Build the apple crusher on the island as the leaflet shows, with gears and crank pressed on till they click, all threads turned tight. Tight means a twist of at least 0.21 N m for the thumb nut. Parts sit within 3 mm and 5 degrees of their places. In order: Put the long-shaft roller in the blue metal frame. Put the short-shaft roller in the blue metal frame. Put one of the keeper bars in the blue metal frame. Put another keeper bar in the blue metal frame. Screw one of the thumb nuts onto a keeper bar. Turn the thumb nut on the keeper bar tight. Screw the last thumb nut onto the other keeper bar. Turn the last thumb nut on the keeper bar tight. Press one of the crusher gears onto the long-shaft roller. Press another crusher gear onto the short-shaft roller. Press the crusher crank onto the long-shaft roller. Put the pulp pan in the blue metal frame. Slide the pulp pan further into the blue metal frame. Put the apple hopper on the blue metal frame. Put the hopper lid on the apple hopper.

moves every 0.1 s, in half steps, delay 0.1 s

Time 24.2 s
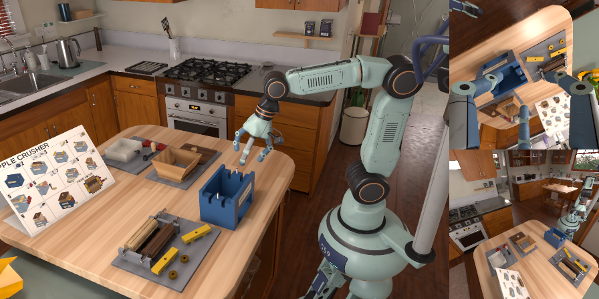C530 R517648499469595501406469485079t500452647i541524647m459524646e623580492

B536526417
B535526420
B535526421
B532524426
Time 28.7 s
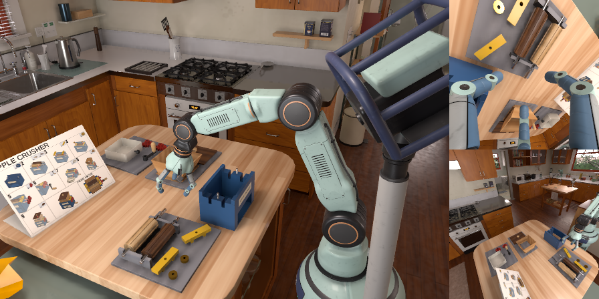C530 R453681498475596509412473540079t500452647i541524647m459524646e547591463

R402568471489500478500
R410564473491500477500
R423560474493500480500
R432556477494500485500
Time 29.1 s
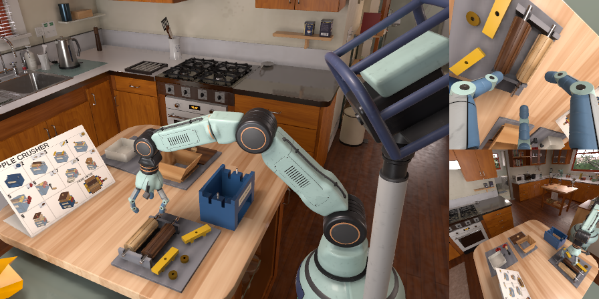C530 R432696491492600502410491542079t500452647i541524647m459524646e520612468

R451546483497500492500
R469536490499500496500
R487516495
hold
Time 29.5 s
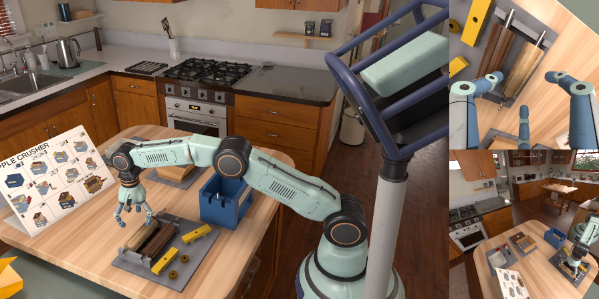C530 R422707487501600500409501542079t500452647i541524647m459524646e505633468

hold
hold
hold
hold
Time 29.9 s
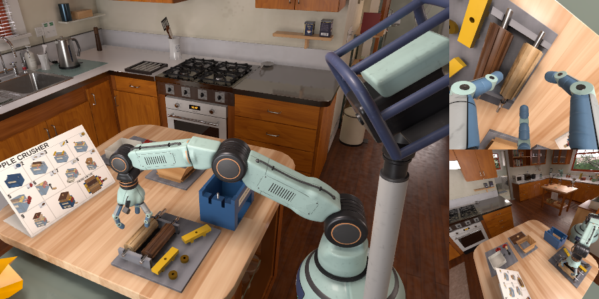C530 R421707487500600500409500542079t500452647i541524647m459524646e506633468

hold
R501522504498498497500
R500546507497496492500
R499560508496496491500
R499556506497498492500
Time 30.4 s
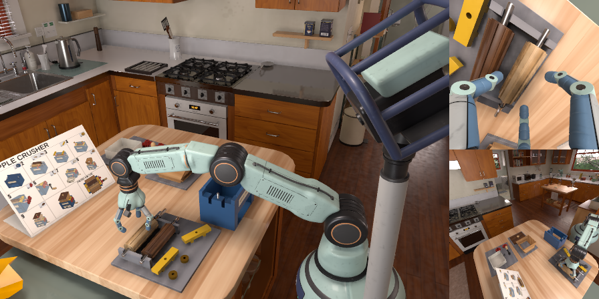C530 R422714488505600498409505540079t500452647i541524647m459524646e503640470

R501546502
R502530499
R502522499
R500518500
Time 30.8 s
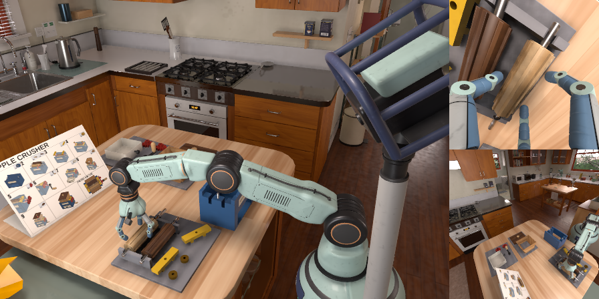C530 R422722489507600497409507540079t500452647i541524647m459524646e501644470

R500512500
hold
hold
hold
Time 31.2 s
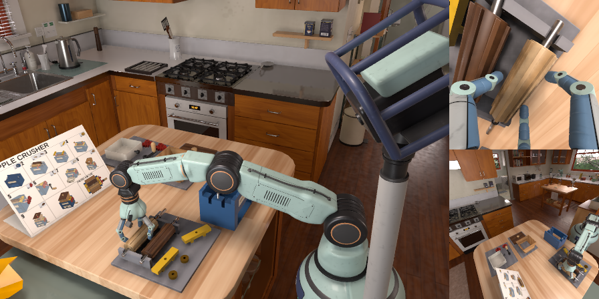C530 R422724489507600497409507540079t500452647i541524647m459524646e501644470

hold
Rt500513500i491495500m509495500
Rt500506503
Rt500506503i491495500
Rt500506503i491494499m508495500
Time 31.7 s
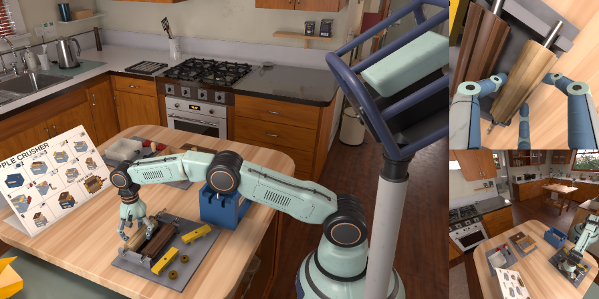C530 R422724489507600497409507540065t500459649i535520647m465520647e501644470

Rt500509502i491494499m508495500
Rt500511500i491494498m506496500
Rt500515499i491493498m507495500
Ri492491498m507493499
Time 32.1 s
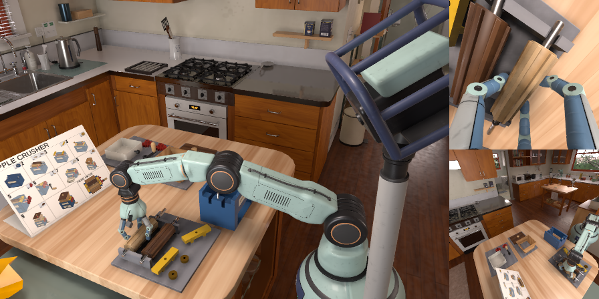C530 R422724489507600497409507540055t500462652i528518647m471518647e501644470

Ri493489497m508491498
Ri494486497m507489497
Rm505488497
hold
R500498500
R500490500
R500482500
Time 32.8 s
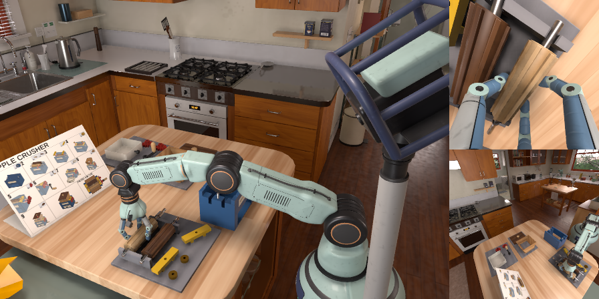C530 R422723489507600497409507540053t500462652i527518647m472518648e501644470

R500472500
R501468502
R504448502
R508428504
